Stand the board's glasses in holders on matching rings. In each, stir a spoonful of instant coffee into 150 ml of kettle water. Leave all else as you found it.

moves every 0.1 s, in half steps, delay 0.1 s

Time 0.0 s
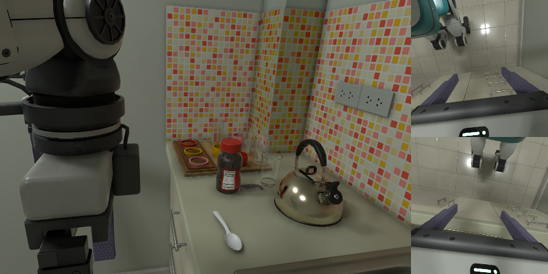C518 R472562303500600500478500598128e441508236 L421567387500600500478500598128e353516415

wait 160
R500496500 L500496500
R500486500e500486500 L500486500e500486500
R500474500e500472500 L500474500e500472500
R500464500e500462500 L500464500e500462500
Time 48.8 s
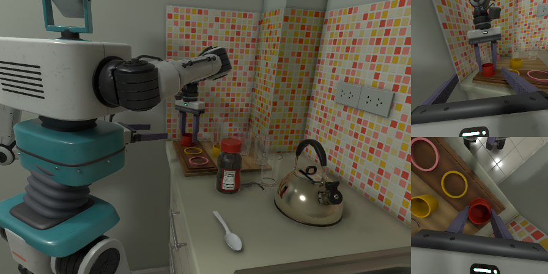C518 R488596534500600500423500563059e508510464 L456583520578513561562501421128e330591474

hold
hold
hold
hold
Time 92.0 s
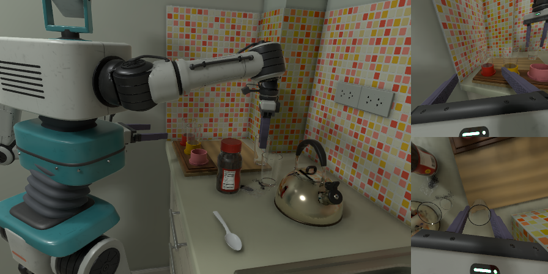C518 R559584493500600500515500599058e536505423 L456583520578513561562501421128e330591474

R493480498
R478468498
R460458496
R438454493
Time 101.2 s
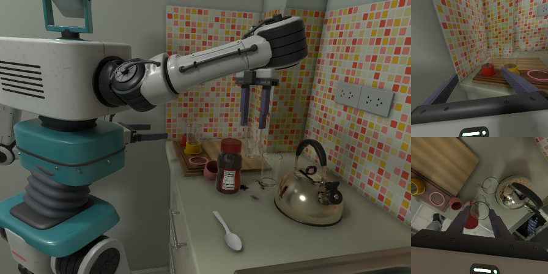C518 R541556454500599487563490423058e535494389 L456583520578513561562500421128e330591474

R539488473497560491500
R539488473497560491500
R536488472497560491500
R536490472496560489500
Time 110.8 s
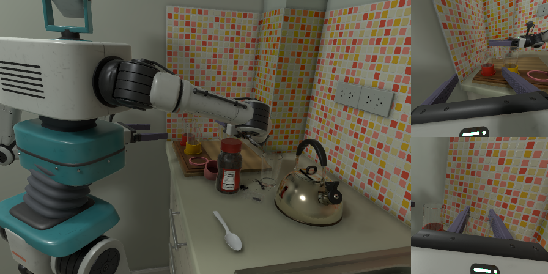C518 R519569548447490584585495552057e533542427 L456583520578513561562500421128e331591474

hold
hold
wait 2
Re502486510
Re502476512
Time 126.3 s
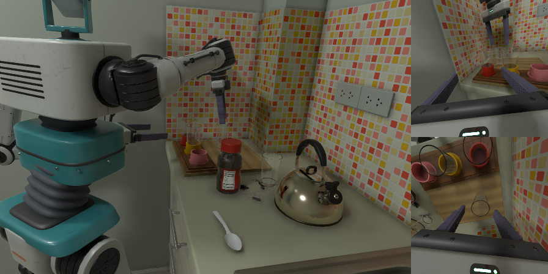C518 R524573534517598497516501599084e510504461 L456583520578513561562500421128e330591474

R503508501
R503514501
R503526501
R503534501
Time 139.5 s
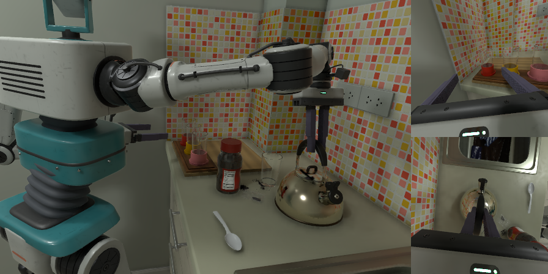C518 R580564427504597475401500485021e536506381 L457583520578513561562501421128e330591474

R509434512499482498500
R514424514499476498500
R517426517499470498500
R515434518499466498500
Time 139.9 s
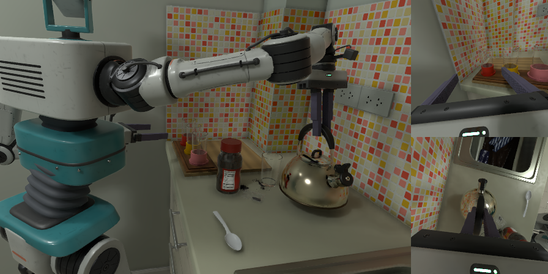C518 R583551429507597476405499469021e536501384 L456583520578513561562501421128e330591474

R512444521499464498500
R506450521499464498500
R502454523499464498500
R499458522499464498500
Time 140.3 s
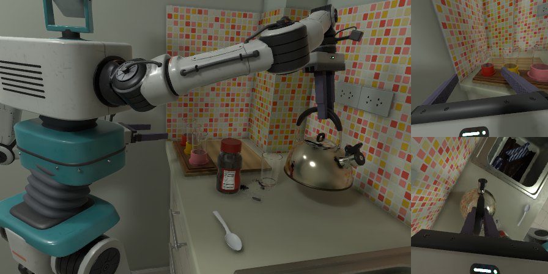C518 R586540434514597479417500444021e536497388 L456583520578513561562501421128e330591474

R496462523499464498500
R493466526499464498500
R489472528499464498500
R486476526499464498500
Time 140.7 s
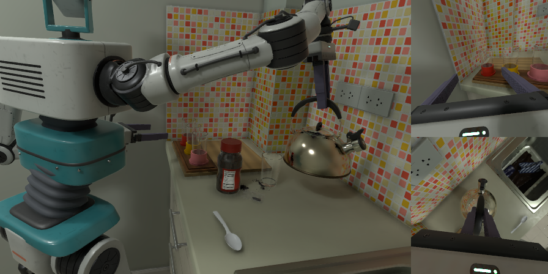C518 R585534439519597484437500422021e535494389 L456583520578513561562501421128e330591474

R484476527499466498500
R483478528499466498500
R483482528501464497500
R481484529501464497500
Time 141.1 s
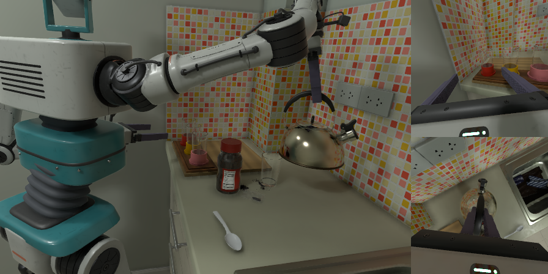C518 R582532445523597490461500408021e535493389 L456583520578513561562501421128e330591474

R478486527499464498500
R477488530497464499500
R478488532500466500500e496492500
R477488530502464499500e497494497
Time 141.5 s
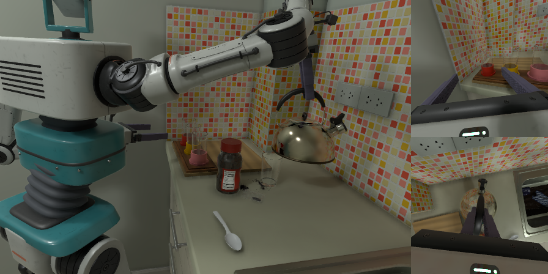C518 R578531452525597497489500401021e535494389 L456583520578513561562501421128e330591474

R476488528499464498500e497496499
R477492530499466498500e499498503
R478492532499464498500e499498503
R478490532501464497500e499496503
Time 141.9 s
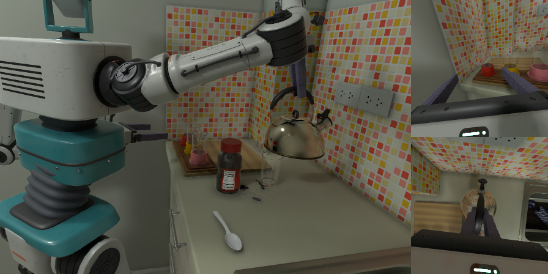C518 R573531458525597504517500401021e535493389 L456583520578513561562501421128e330591474

R477490530501464497500
R477492530500464500500
R478494532500464500500
R478492532501466497500
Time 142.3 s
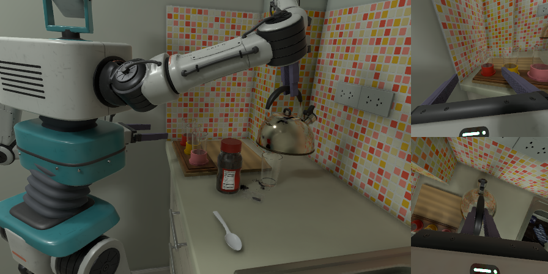C518 R569531465522597511545500410021e535493390 L456583520578513561562501421128e330591474

R480492531501466497500
R479492529501464497500
R481492530502464499500
R481492530502464499500
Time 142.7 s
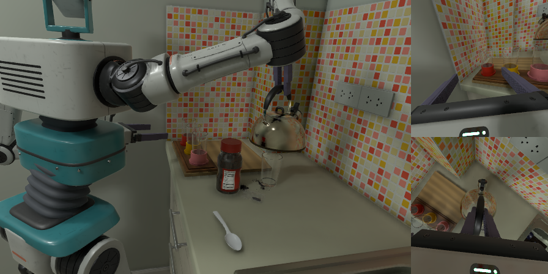C518 R565531472519597517568500427021e535493392 L456583520578513561562501421128e330591474

R481492530501464497500
R481492529501466497500
R483492528500466500500e497492516
R483494530502464499500e499490520
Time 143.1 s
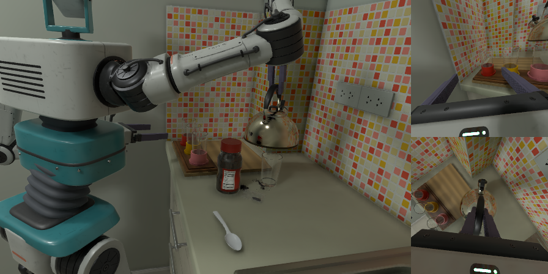C518 R561532479513597522586500448021e535493395 L456583520578513561562501421128e330591474

R483494530501464497500e499496515
R483494528501464497500e499494522
R484494525500464500500e499496522
R484496525502466499500e499498522
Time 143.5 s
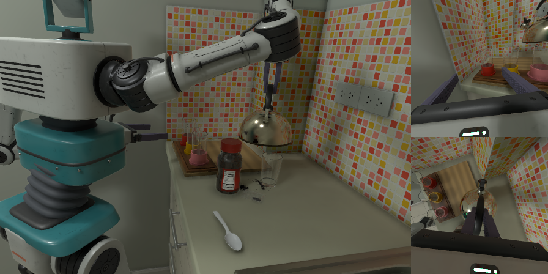C518 R558533486506597524597500475021e535492400 L456583520578513561562501421128e330591474

R484498527502466499500e499500522
R484498525502464499500e500502523
R482498526502464499500e499498526
R482502526502464499500e497498527
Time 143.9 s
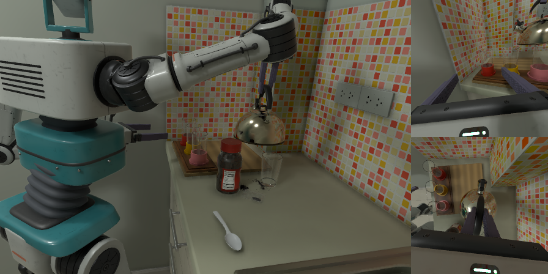C518 R554534492499597525600500503021e535492405 L456583520578513561562501421128e330591474

R482504526502464499500e498500529
R481506524501466497500e499504526
R481508522501466497500e499504526
R478512521500464500500e498504529
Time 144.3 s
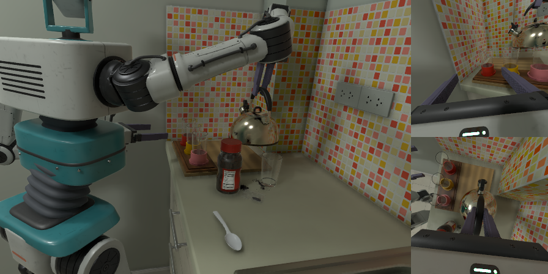C518 R551537497493597524596500528021e535493412 L456583521578513561562501421128e330591474

R476516522501464502500e497504533
R474520522503464501500e498508529
R472524521502464499500e498512524
R469526520500466500500e498512529
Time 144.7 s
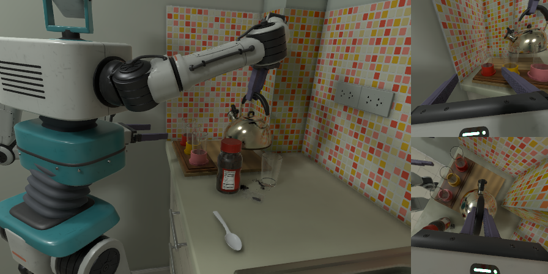C518 R545544503485597521582500557021e534495418 L456583521578513561562500421128e330591474

R466532519500466500500e498514529
R470536517500468500500e498516522
R475536514500476500500e499514520
R481532507501484502500e500510513
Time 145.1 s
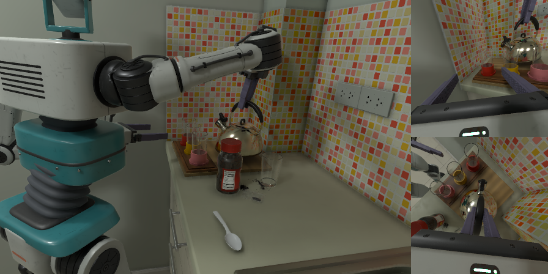C518 R539553508481597516565500576021e534499424 L456583521578513561562500421128e330591474

R488516502501490502500
hold
hold
hold
